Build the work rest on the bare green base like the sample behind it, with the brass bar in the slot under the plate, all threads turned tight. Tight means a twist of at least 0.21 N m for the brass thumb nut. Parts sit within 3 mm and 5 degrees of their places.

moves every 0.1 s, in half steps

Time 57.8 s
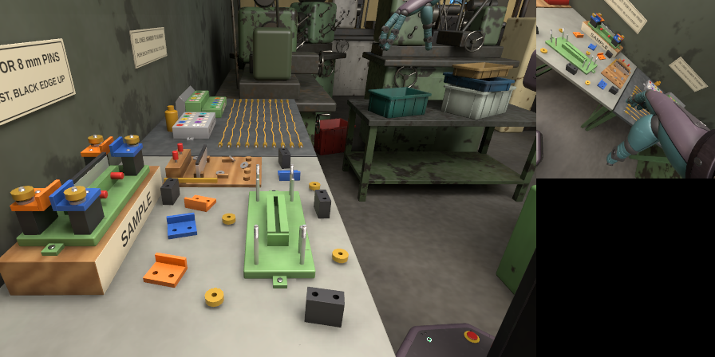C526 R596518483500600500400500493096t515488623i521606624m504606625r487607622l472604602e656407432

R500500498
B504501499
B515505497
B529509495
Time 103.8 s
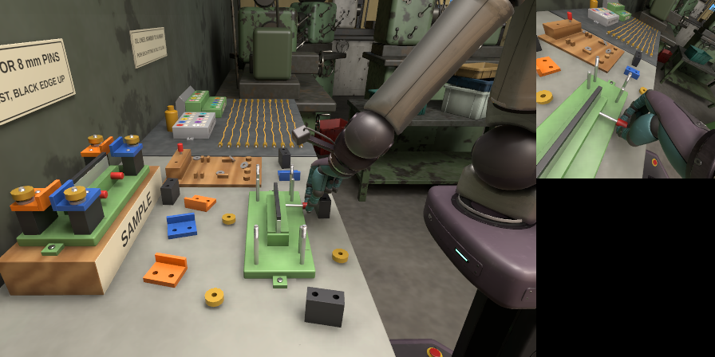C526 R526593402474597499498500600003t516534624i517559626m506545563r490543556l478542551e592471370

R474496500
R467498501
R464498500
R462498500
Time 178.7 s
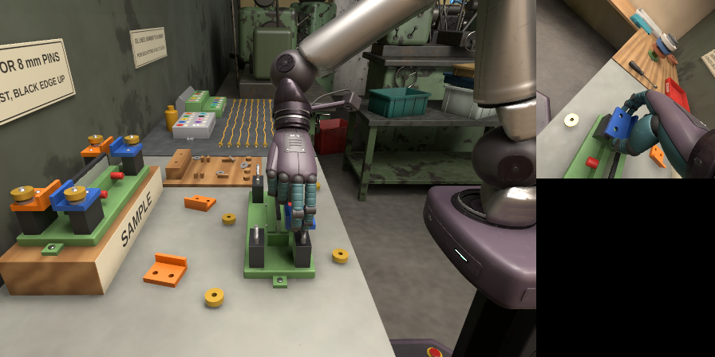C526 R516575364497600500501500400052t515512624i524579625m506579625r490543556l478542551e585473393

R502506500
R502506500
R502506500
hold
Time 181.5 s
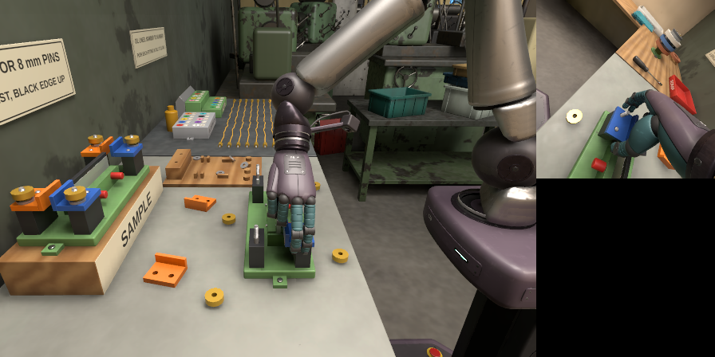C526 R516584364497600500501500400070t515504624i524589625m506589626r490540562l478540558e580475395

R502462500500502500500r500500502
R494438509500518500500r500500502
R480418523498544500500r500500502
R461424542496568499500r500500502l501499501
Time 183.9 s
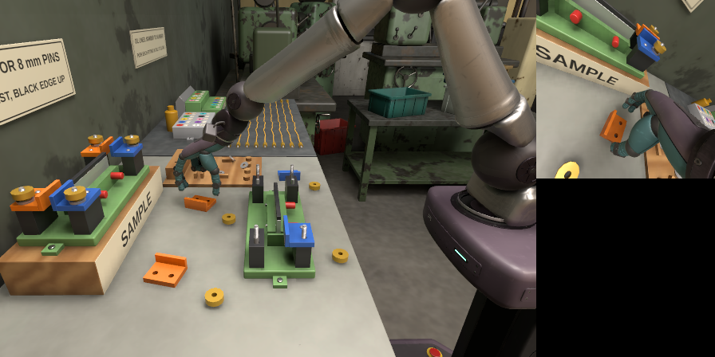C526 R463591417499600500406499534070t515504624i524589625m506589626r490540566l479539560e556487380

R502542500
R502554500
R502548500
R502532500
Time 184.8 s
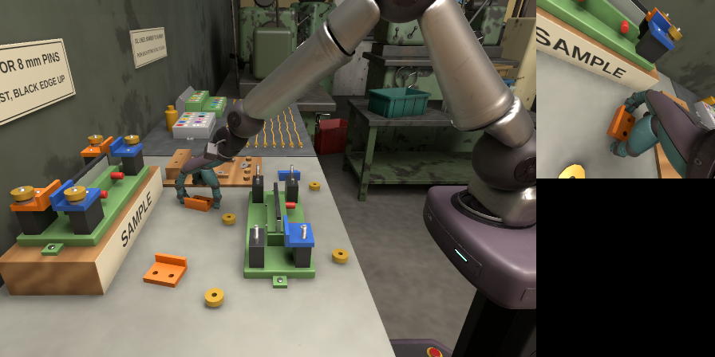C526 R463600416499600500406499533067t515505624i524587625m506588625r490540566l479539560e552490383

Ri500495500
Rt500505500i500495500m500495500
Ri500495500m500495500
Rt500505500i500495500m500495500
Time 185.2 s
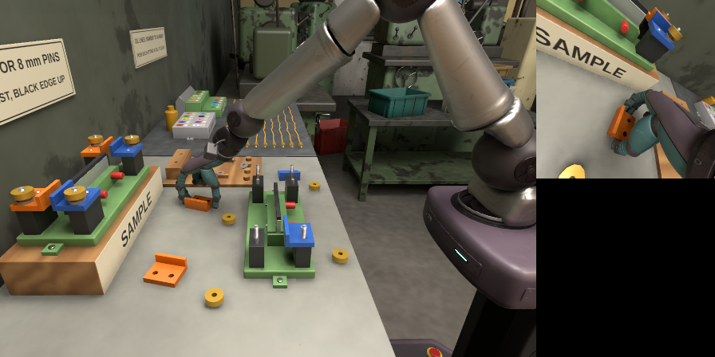C526 R463600416499600500406499533058t515508624i524581625m506582625r490540566l479539560e552491383

Rt500505500i500501500m500495500
Rt500505500m500495500
Rt500501500m500498500
Rt501509500i499494500m500496500r500500499l500501499
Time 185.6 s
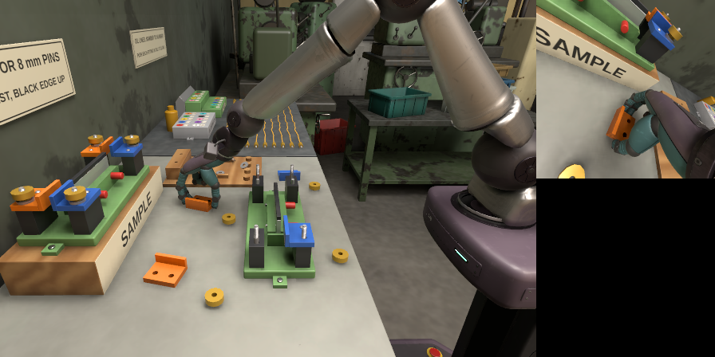C526 R463600416499600500406499533057t515509624i524583625m506580625r490540566l479539560e552491383

Rt501518498i499489499m500493498r500500497l500500498
Rt502525496i499486498m500489497l501500497
Ri499489498r500500497l501500497
Rt501525496i499488498m500488497r500500497
Rr500500497l500500497
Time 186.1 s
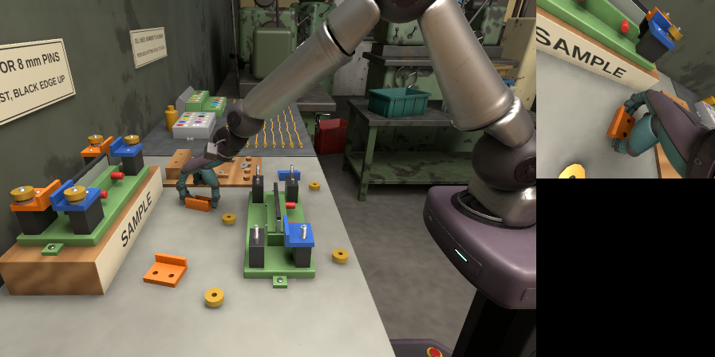C526 R463600416500600500406500533053t515511624i524579625m507579625r490540562l479539556e552491383

R502502500500500500500r500500497
Rr500500497l500500498
Rr500501497l500501498
hold
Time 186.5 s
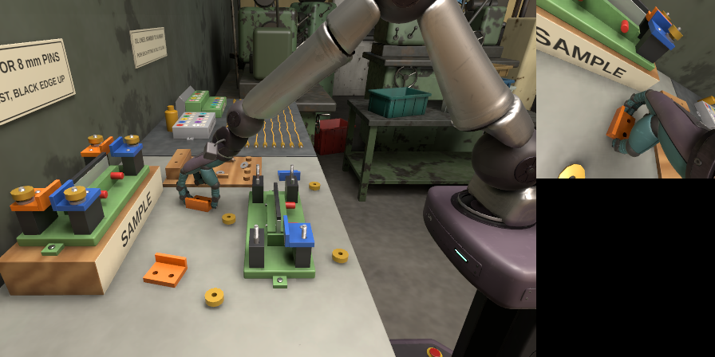C526 R463600416500600500406500534053t515511624i524579625m507579625r490540559l479539554e552491383

R502500500
R502496500r499501499l500501499
R502486500500496500500
R502472500500490500500
R508452501500472500500t502525496r500501499l500501499
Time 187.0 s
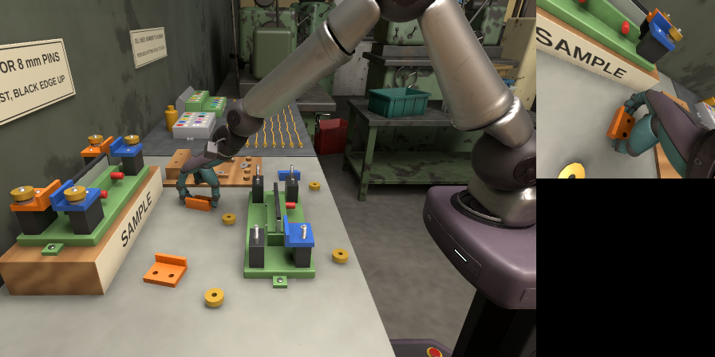C526 R464599416500600500405500532052t515511624i524579625m507579625r490542557l478541552e553490383

R516432503500448500500e554466583
R530422505500428500500e569466610
R541420507500414502500e574472617
R552424504498406502500e572482609
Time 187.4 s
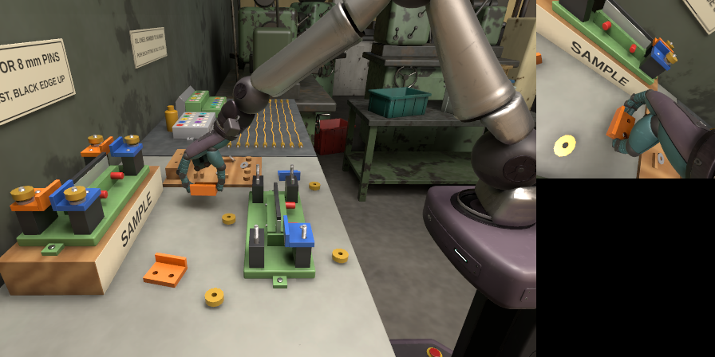C526 R467589417501600500400501499052t515511624i524579625m507579625r490542556l478542551e562485398

R560432506498402502500e560492593
R568440505498400502500e549498575
R576446506498400502500
R582452505498400502500
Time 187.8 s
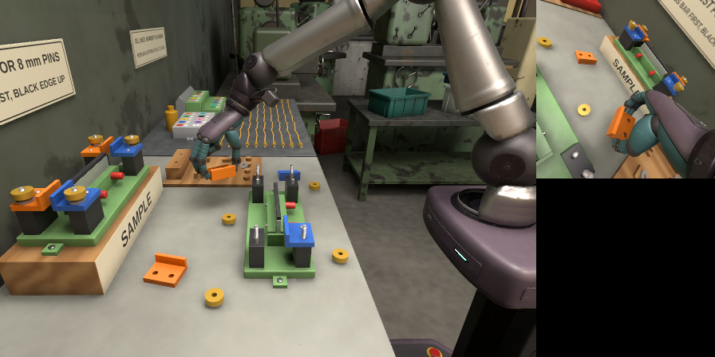C526 R477579417501600500415501447052t515511624i524579625m507579625r490542556l478542551e571483411

R584456505498400502500
R582462505498400502500
R576468504498400500500
R570476505498404500500
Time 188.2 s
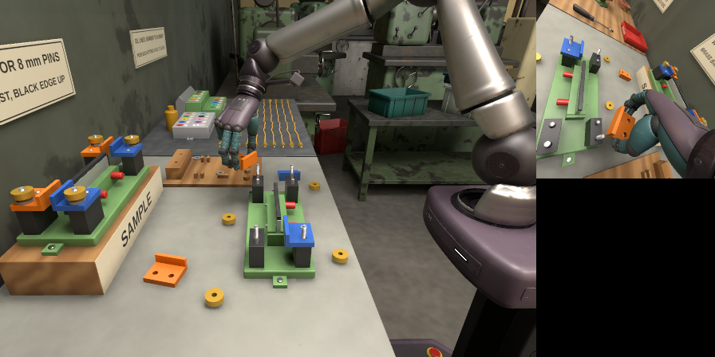C526 R490573418499600500456500410052t515511624i524579625m507579625r490542556l478542551e575485417

R570486505498414498500
R560498504498432498500
R542514503500452498500
R522518500500472498500
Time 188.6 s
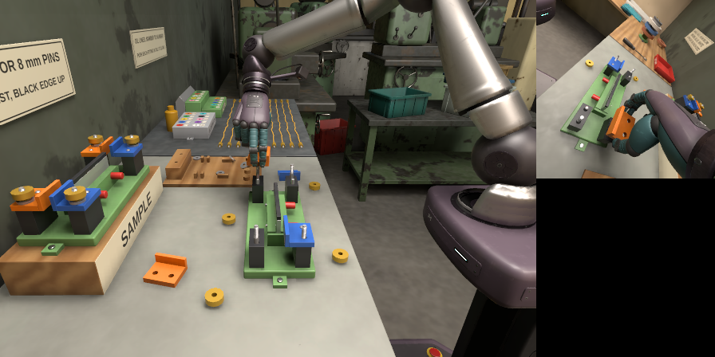C526 R499572419499600499495499400052t515511624i524579625m507579625r490542556l478542551e574487421

R510514500
R504506499
hold
hold
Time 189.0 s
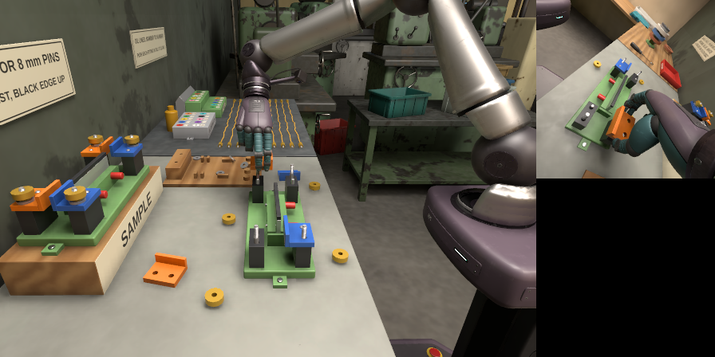C526 R500574419500600500501500400052t515511624i524579625m507579625r490542556l478542551e573488421

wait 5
R503498496
R503500494502502498500
hold
R503500496
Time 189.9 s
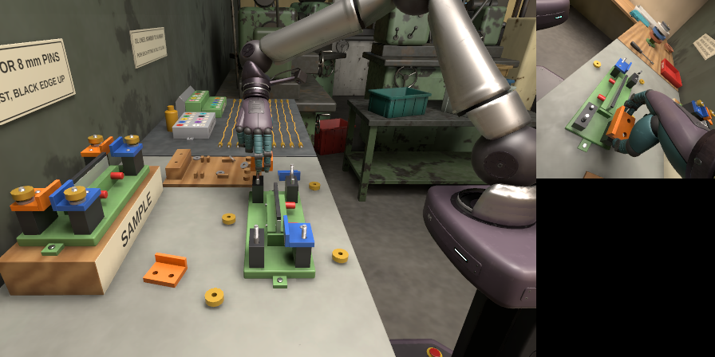C526 R500575418501600500500500400052t515511624i524579625m507579625r490542556l478542551e573488421

R502502498
hold
R502504498
R502504498
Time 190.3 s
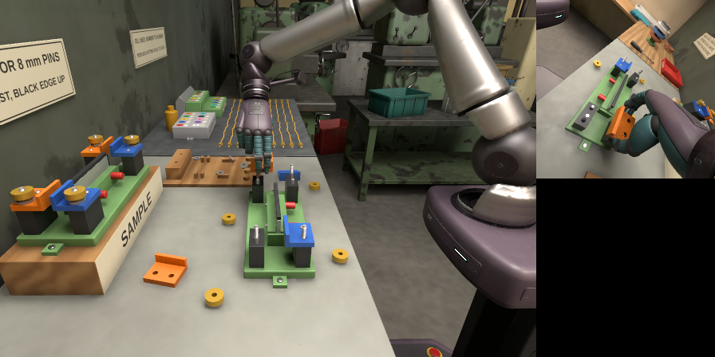C526 R500575418501600501500501400052t515511624i524579625m507579625r490542556l478542551e572488421

R502506498
R502504500
R502502500
hold
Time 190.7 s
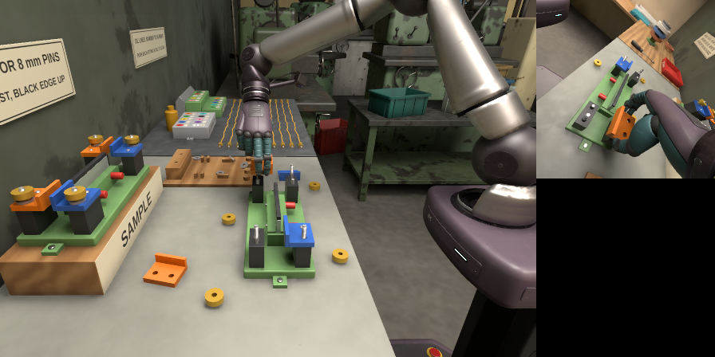C526 R500577418501600501500501400052t515511624i524579625m507579625r490542556l478542551e572488421

hold
hold
R502512498
R502524498
R502530498
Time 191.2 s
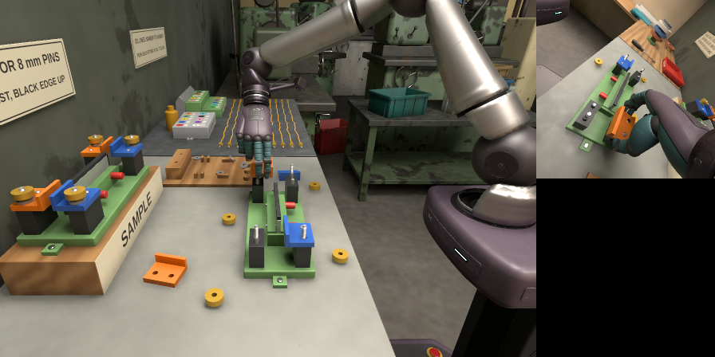C526 R500579418501600500500500400052t515511624i524579625m507579625r490542556l478542551e572489422

R500526500
R500524500
R500522500
R500514498t503525496m499488497r500501499
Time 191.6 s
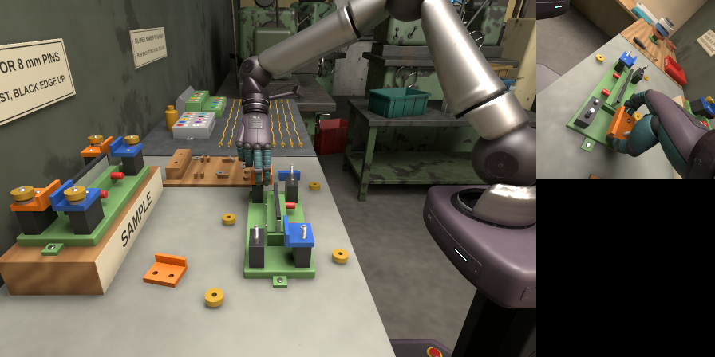C526 R500583418501600500500500400052t515511624i524579625m507579625r490542556l478542551e570490423

hold
hold
hold
R502500500t501513499i500494500m500494499
Rt499500500i501500500m501500500
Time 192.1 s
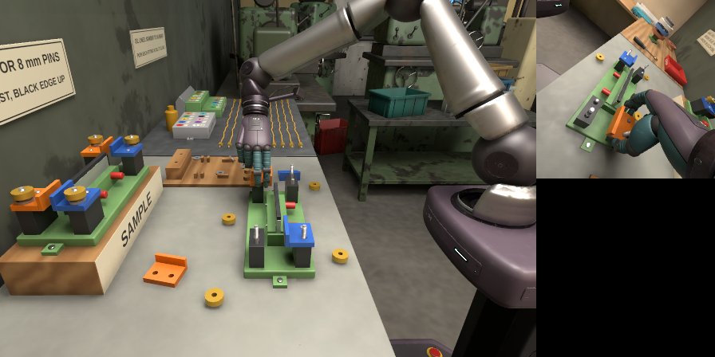C526 R500584418501600500500500400053t516511624i524579625m506579625r490543556l478542551e570491423

Rt500498500i500502500m500502500
Rt500496500i500504500m500504500
Rt500493500i499509500m499509500r500499502l500499501
R502500498m500509500r500498506l500500503
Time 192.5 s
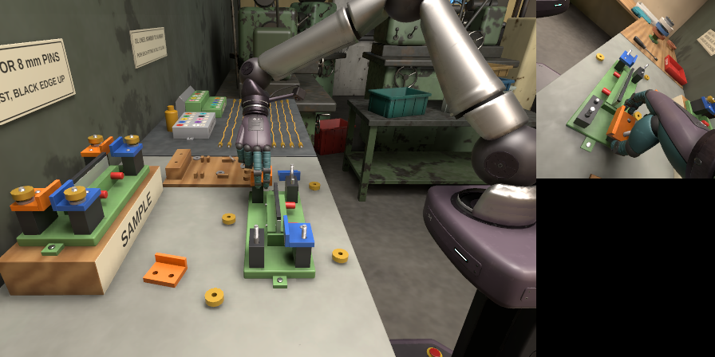C526 R500584418501600501500501400065t516505624i524586625m506585625r490542556l478541552e570491423

Rt499497500m500506500r500499504l501498504
Rt499501500r500497504l501498506
Rr500499505
Rt500501500l500499504
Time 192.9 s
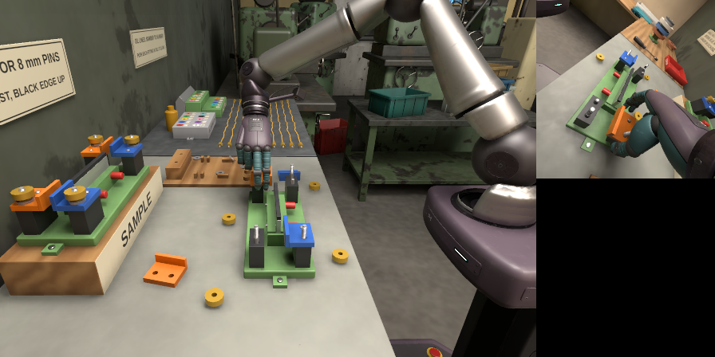C526 R500584418501600501500501400069t515505624i523589625m506589625r490540563l479539558e570491423

R502486500
R502466500r500500502
R506446511500512502500
R515438531500532502500r500500501
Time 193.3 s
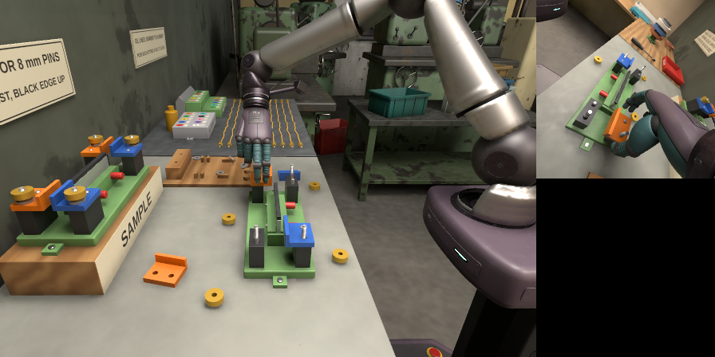C526 R500579419501600500497500400069t515505624i523589625m506589625r490540566l478539559e571489422

R528446551500554500500
R536462566500572500500
R542480582500584500500
R548492595500590500500
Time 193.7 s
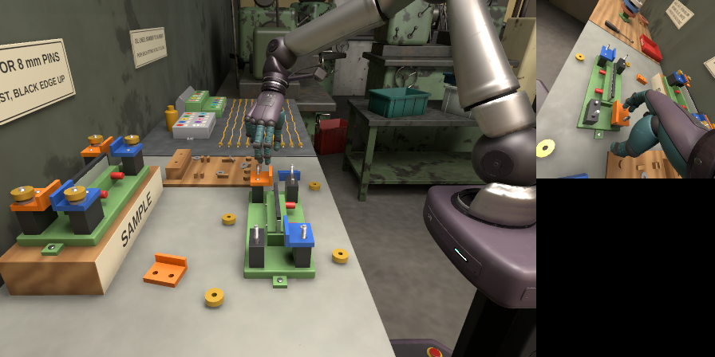C526 R506573430501600500459501409069t515505624i523589625m506589625r490540566l478539559e581483420

R552502604500592502500
R554510606500594502500
R551524599500594502500
R547536588500592500500
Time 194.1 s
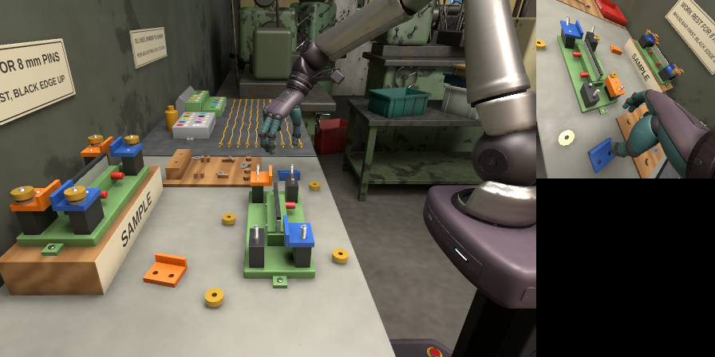C526 R514575446500600499419500442069t515505624i523589625m506589625r490540566l478539559e590479417

R539554573502590500500
R530570555502584500500
R523574536502572500500
R513566518502552500500
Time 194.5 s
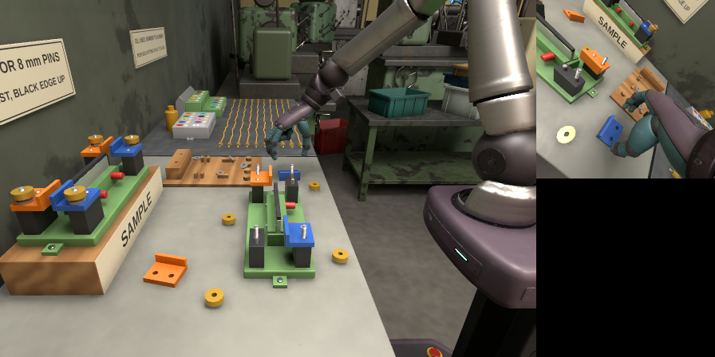C526 R518586455500600499401500483069t515505624i523589625m506589625r490540566l478539559e593478416

R507550507502532500500
hold
R502512500500506500500
hold
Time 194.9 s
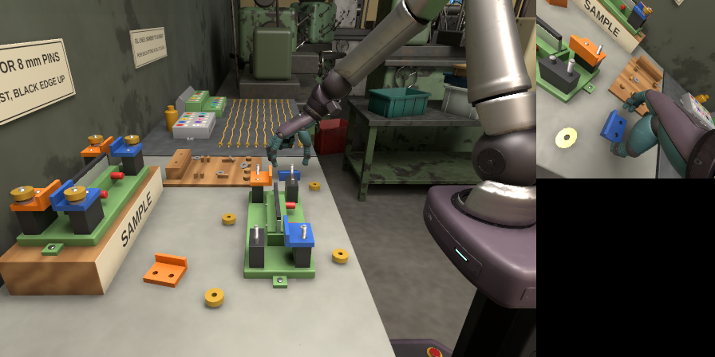C526 R519591456500600500400500494069t515505624i523589625m506589625r490540566l478539559e592478418

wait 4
R500498498
hold
hold
R500522498
R500542498
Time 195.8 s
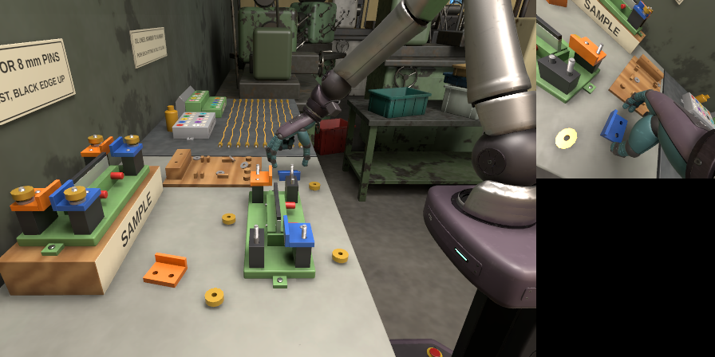C526 R519593456500600500400500493069t515505624i523589625m506589625r490540566l478539559e592479418

R502554498
R502548500
R502532498
hold
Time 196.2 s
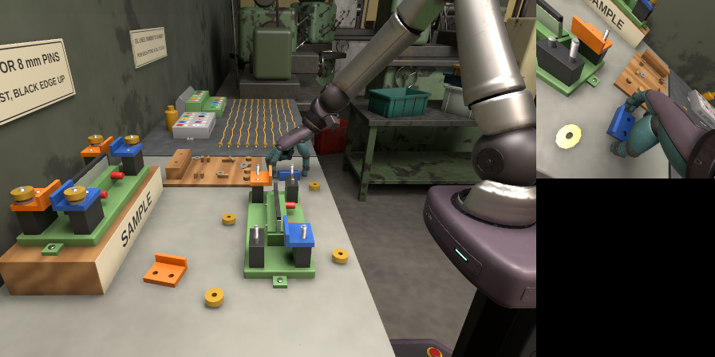C526 R518600456500600500400500493069t515505624i523589625m506589625r490540566l478539559e591482424

hold
Rm500500501
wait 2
Rt500505500i500495500m500495500
hold
Rt500505500i500495500
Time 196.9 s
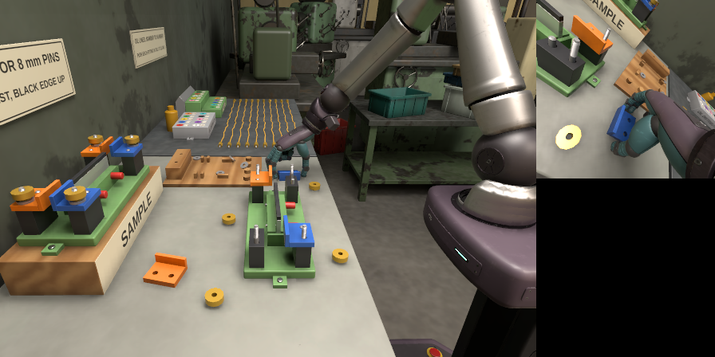C526 R518600456500600500400500493065t515506624i523585625m506586625r490540566l478539559e591482424

Rt500505500i500495500m500495500
Rt500505500i500495500m500495500
Rt500505500i500495500
Rt500505500i501500500m500495500
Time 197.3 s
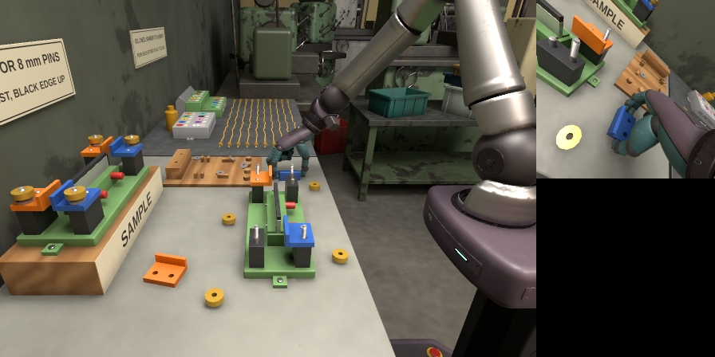C526 R518600456500600500400500493057t515509624i523581625m506581625r490540566l478539559e591482424

Rt500505500i500501500
Rt500502500i500499500m500500501
Rt501510500i499494500m500497500r500500499l501500499
Rt501519498i499490499m500492498r500500497l501500497
Rt502525497i499488499m500489498
